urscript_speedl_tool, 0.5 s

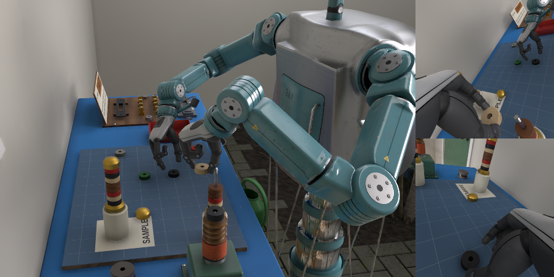R -102 644 1205, 32 91 -28, -66 0 -75, 31, tips 15 15 124, 15 78 125, 6 43 74. L -7 470 864, 9 98 18, 89 1 -46, 16, tips 15 -25 124, 15 -66 125, 7 -44 63. Base. Camera 696, 1 42 91, 100 -1 0

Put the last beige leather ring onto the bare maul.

speedl(in_tool([0.000, 0.000, 0.000, 0.00, 0.00, 0.00]), a=5) # right
rq_move(174) # right
set_thumb([0.000, 0.000, 0.000]) # right
set_index([0.000, 0.000, 0.000]) # right
set_middle([0.000, 0.000, 0.000]) # right
speedl(in_tool([0.017, 0.022, -0.005, -0.03, 0.00, 0.09]), a=5) # left
rq_move(255) # left
set_thumb([0.000, 0.000, 0.000]) # left
set_index([0.000, 0.000, 0.000]) # left
set_middle([0.000, 0.000, 0.000]) # left
set_base([0.000, 0.000, 0.000])
